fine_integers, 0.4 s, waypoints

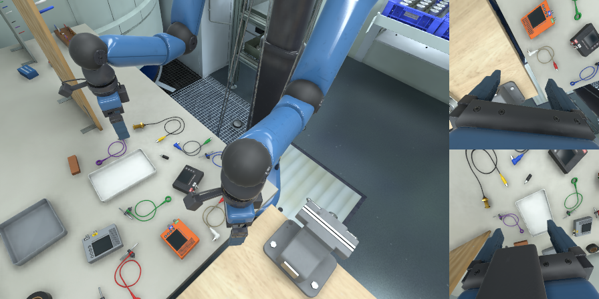R 536 -181 191, 0 0 -100, 47 88 0, 94. L 567 247 191, 3 0 -100, -74 -67 -2, 94. Base. Camera 751 329 715, -50 -32 -80, -60 80 5
53646,-18064,19112,7646,30444,20,9400,56727,24745,19089,-28636,12690,-388,9400,0,0,0

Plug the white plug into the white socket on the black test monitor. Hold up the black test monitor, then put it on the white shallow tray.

52549,-15987,18420,11388,28595,677,9400,56824,24483,18317,-25144,18364,-978,4713,22,2,4
